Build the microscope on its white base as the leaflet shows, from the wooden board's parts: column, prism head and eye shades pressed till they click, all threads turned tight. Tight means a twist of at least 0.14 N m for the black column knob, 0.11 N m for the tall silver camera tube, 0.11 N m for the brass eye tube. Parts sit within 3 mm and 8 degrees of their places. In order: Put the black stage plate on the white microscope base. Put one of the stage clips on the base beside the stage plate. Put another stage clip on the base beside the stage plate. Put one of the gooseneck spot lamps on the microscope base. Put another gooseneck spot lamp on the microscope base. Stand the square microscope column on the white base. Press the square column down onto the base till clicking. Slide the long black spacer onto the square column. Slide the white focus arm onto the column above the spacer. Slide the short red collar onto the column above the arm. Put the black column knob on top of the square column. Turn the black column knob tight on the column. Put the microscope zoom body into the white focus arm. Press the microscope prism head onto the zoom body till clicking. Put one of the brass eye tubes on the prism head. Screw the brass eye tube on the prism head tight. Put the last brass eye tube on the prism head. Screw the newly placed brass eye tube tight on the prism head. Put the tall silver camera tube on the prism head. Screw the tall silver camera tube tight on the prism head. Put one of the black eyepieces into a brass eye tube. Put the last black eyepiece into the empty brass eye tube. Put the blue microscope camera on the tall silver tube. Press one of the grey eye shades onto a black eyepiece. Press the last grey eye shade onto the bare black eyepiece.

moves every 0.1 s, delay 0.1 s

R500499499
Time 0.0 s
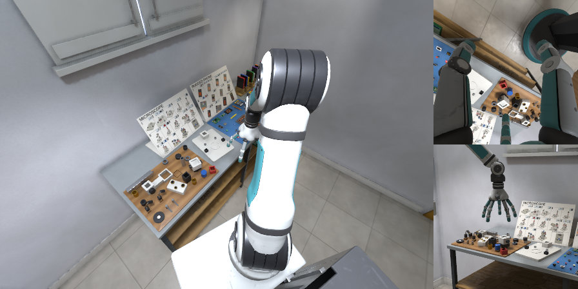C549 R536672390500600500412500452158t500410647i585472647m553573647r447573647l415472647e529542313

B504497500
B513490500
B525480500
B535472500
B541467500
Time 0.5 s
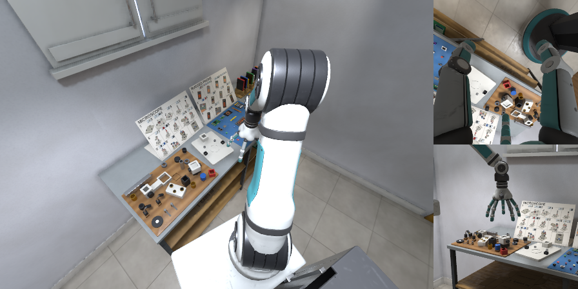C548 R536671391500600500412500452158t500410647i585472647m553573647r447573647l415472647e529542313

R501501502 B541467500
B535472500
B525480500
B513490500
hold
